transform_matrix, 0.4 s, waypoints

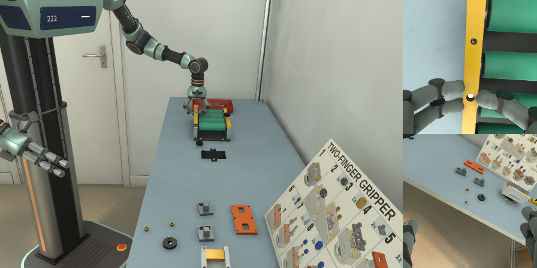R 387 -327 1003, 71 42 -56, 68 -60 41, 126, tips 0 -75 146, 12 74 147, -12 74 147. L 355 474 876, -3 -1 -100, 89 45 -3, 11, tips 0 15 129, 12 -13 130, -12 -13 130. Base. Camera 989 -798 1406, -39 83 -41, 90 44 3
right matrix: 0.163 0.683 0.712 0.387 0.675 -0.603 0.425 -0.327 0.719 0.411 -0.560 1.003; gripper: 0.126; thumb: 0.000 -0.075 0.146; index: 0.012 0.074 0.147; middle: -0.012 0.074 0.147
left matrix: -0.454 0.891 -0.031 0.355 0.891 0.454 -0.006 0.474 0.009 -0.031 -0.999 0.876; gripper: 0.011; thumb: 0.000 0.015 0.129; index: 0.012 -0.013 0.130; middle: -0.012 -0.013 0.130
base: 0.000 0.000 0.000

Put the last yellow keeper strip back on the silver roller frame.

right matrix: 0.164 0.683 0.712 0.387 0.675 -0.604 0.425 -0.327 0.720 0.411 -0.560 1.003
left matrix: -0.454 0.891 -0.031 0.354 0.891 0.454 -0.005 0.474 0.009 -0.030 -1.000 0.866; gripper: 0.000; thumb: 0.000 0.008 0.125; index: 0.012 -0.007 0.128; middle: -0.012 -0.007 0.127
